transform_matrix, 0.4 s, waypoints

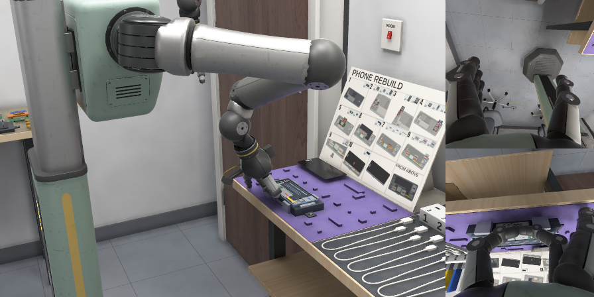R 397 -154 20, 44 1 -90, 0 100 1, 0, tips 0 -9 129, 23 96 134, 0 5 131, -23 96 134. L 379 349 255, 0 0 -100, 0 -100 0, 126, tips 0 76 145, 23 -74 147, 0 -74 147, -23 -74 147. Base. Camera -225 -1324 632, 36 87 -34, 92 -40 -4
right matrix: -0.897 0.005 0.443 0.397 0.010 1.000 0.009 -0.154 -0.443 0.013 -0.896 0.020; gripper: 0.000; thumb: 0.000 -0.009 0.129; index: 0.023 0.096 0.134; middle: 0.000 0.005 0.131; ring: -0.023 0.096 0.134
left matrix: 1.000 0.001 -0.002 0.379 0.001 -1.000 0.000 0.349 -0.002 0.000 -1.000 0.255; gripper: 0.126; thumb: 0.000 0.076 0.145; index: 0.023 -0.074 0.147; middle: 0.000 -0.074 0.147; ring: -0.023 -0.074 0.147
base: 0.000 0.000 0.000

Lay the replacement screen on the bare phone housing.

right matrix: -0.896 0.005 0.443 0.402 0.011 1.000 0.010 -0.154 -0.443 0.014 -0.896 0.020; thumb: 0.000 -0.008 0.128; index: 0.023 0.091 0.138; middle: 0.000 0.001 0.128; ring: -0.023 0.091 0.138
left matrix: 1.000 0.001 -0.002 0.379 0.001 -1.000 0.001 0.349 -0.002 -0.001 -1.000 0.255
